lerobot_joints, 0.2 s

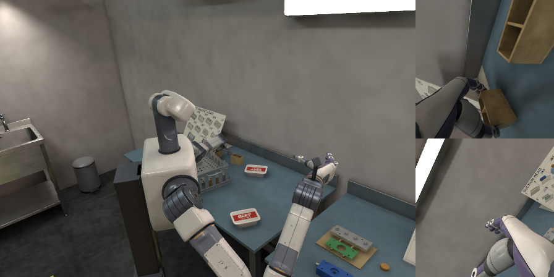R joints 36 41 -8 120 -98 51 -93, 534 -133 508, 3 100 6, 99 -3 -13, 96, tips 15 -12 123, 21 106 124, 4 106 125, -13 107 122, -28 104 102. L joints 24 51 20 31 -9 -39 -3, 359 905 57, -44 50 -74, -75 -66 0, 75, tips 15 -3 125, 24 -93 126, 7 -93 125, -10 -41 58, -21 -40 53. Torso joints 842. Base. Camera 78 -978 1013, 11 91 -41, 98 -15 -9
{"right_j1.pos": 35.8, "right_j2.pos": 41.2, "right_j3.pos": -8.2, "right_j4.pos": 119.7, "right_j5.pos": -98.0, "right_j6.pos": 50.8, "right_j7.pos": -93.1, "right_grip.pos": 100, "right_thumb_x.pos": 14.9, "right_thumb_y.pos": -12.1, "right_thumb_z.pos": 123.1, "right_index_x.pos": 21.1, "right_index_y.pos": 105.7, "right_index_z.pos": 124.2, "right_middle_x.pos": 3.9, "right_middle_y.pos": 106.3, "right_middle_z.pos": 125.3, "right_ring_x.pos": -12.5, "right_ring_y.pos": 106.7, "right_ring_z.pos": 121.6, "right_little_x.pos": -28.1, "right_little_y.pos": 104.4, "right_little_z.pos": 102.2, "left_j1.pos": 24.4, "left_j2.pos": 51.1, "left_j3.pos": 19.8, "left_j4.pos": 31.3, "left_j5.pos": -8.9, "left_j6.pos": -39.0, "left_j7.pos": -2.5, "left_grip.pos": 78, "left_thumb_x.pos": 15.5, "left_thumb_y.pos": -3.2, "left_thumb_z.pos": 125.0, "left_index_x.pos": 23.9, "left_index_y.pos": -93.4, "left_index_z.pos": 126.1, "left_middle_x.pos": 6.7, "left_middle_y.pos": -93.3, "left_middle_z.pos": 125.2, "left_ring_x.pos": -9.5, "left_ring_y.pos": -40.6, "left_ring_z.pos": 57.7, "left_little_x.pos": -21.4, "left_little_y.pos": -40.4, "left_little_z.pos": 52.8, "t1.pos": 842.2, "forward.pos": 0.0, "left.pos": 0.0, "turn_left.pos": 0.0}

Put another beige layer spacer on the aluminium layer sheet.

{"right_j1.pos": 35.6, "right_j2.pos": 41.3, "right_j3.pos": -8.0, "right_j4.pos": 119.8, "right_j5.pos": -97.9, "right_j6.pos": 50.8, "right_j7.pos": -93.1, "right_grip.pos": 100, "right_thumb_x.pos": 14.9, "right_thumb_y.pos": -12.0, "right_thumb_z.pos": 123.1, "right_index_x.pos": 21.1, "right_index_y.pos": 105.6, "right_index_z.pos": 124.2, "right_middle_x.pos": 3.9, "right_middle_y.pos": 106.3, "right_middle_z.pos": 125.3, "right_ring_x.pos": -12.6, "right_ring_y.pos": 106.7, "right_ring_z.pos": 121.6, "right_little_x.pos": -28.1, "right_little_y.pos": 104.3, "right_little_z.pos": 102.2, "left_j1.pos": 16.8, "left_j2.pos": 52.8, "left_j3.pos": 24.2, "left_j4.pos": 44.0, "left_j5.pos": -0.9, "left_j6.pos": -46.1, "left_j7.pos": -9.0, "left_grip.pos": 63, "left_thumb_x.pos": 15.6, "left_thumb_y.pos": -19.6, "left_thumb_z.pos": 125.0, "left_index_x.pos": 22.7, "left_index_y.pos": -86.4, "left_index_z.pos": 126.9, "left_middle_x.pos": 6.5, "left_middle_y.pos": -84.4, "left_middle_z.pos": 124.5, "left_ring_x.pos": -9.6, "left_ring_y.pos": -41.0, "left_ring_z.pos": 56.6, "left_little_x.pos": -21.2, "left_little_y.pos": -40.5, "left_little_z.pos": 52.3, "t1.pos": 842.2, "forward.pos": 0.0, "left.pos": 0.1, "turn_left.pos": 0.0}
